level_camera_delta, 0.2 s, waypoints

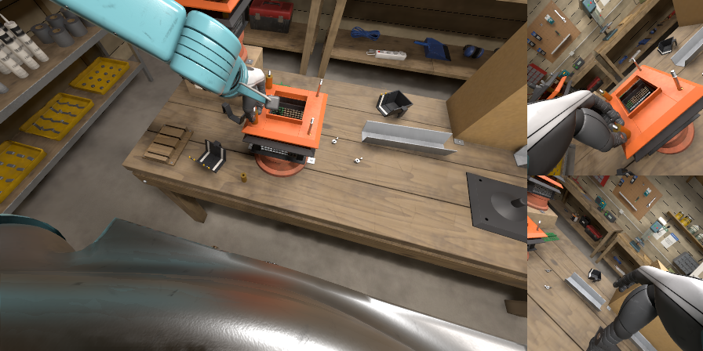R 464 192 180, 2 100 10, 19 -10 98, 95, tips 15 -8 124, 24 101 126, 7 102 125. L -24 339 342, 2 100 3, -27 3 -96, 9, tips 15 -36 124, 24 -60 126, 6 -59 125. Base. Camera 574, 0 88 47, 100 0 0

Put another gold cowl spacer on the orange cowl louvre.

R412496517502470500472t500518500i500491499m500484500 L500495500500500500503t500501500i500499500m500498500 B500500500
